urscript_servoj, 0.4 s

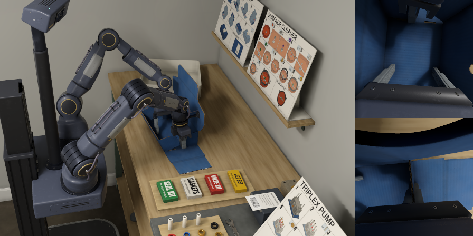R joints -20 45 4 88 -31 51 36, 523 -38 877, 14 1 -99, 10 -100 0, 3. L joints -8 36 -1 97 1 46 -79, 493 101 877, 4 -34 -94, -100 -10 0, 100. Torso joints 459. Base. Camera -1 -1622 2102, 25 80 -54, 96 -27 4
servoj([-0.3477, 0.7878, 0.0700, 1.5308, -0.5389, 0.8957, 0.6295]) # right
rq_move(248) # right
servoj([-0.1313, 0.6268, -0.0262, 1.6851, 0.0181, 0.7960, -1.3792]) # left
rq_move(24) # left
set_torso([0.459])
set_base([0.000, 0.000, 0.0000])

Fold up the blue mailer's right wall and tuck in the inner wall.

servoj([-0.3454, 0.8007, 0.0674, 1.5280, -0.5417, 0.8849, 0.6295]) # right
rq_move(255) # right
servoj([-0.1666, 0.5792, -0.0518, 1.7138, 0.0251, 0.7855, -1.2888]) # left
rq_move(116) # left
set_torso([0.458])
set_base([0.000, 0.000, 0.0002])
